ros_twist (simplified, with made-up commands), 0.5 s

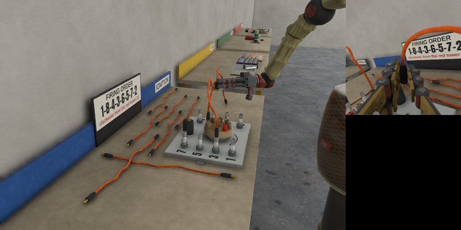R 518 -410 209, 93 38 4, 37 -90 -24, 13. Base. Camera 768 899 572, -2 -93 -37, -100 2 1

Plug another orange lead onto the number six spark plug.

twist: {linear: {x: 0.026, y: 0.055, z: -0.118}, angular: {x: -0.52, y: 0.09, z: 0.26}}
gripper: {position: 0.000}
cmd_vel: {linear: {x: 0.000, y: 0.000}, angular: {z: 0.000}}
